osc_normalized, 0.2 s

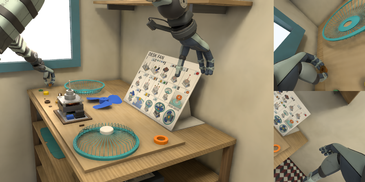R 620 -260 312, 0 0 -100, 100 0 0, 81, tips 13 -10 103, 18 89 104, 3 90 105, -11 90 102. L 448 715 45, 3 1 -100, -87 -49 -3, 17, tips 13 -24 104, 20 -54 105, 5 -52 105, -8 -34 51. Base. Camera 122 -782 469, 50 81 -30, 86 -52 4

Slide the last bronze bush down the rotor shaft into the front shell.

[0.000, 0.000, 0.000, 0.000, 0.000, 0.000, -1.00, 0.000, 0.000, 0.000, 0.000, 0.000, 0.000, 0.000, 0.000, 0.000, 0.000, 0.000, 0.000, 0.001, -0.001, 0.060, 0.000, 0.000, 0.000, 0.95, 0.000, 0.000, 0.000, 0.000, 0.000, 0.000, 0.000, 0.000, 0.000, 0.000, 0.000, -0.008, 0.000, 0.000, 0.000]
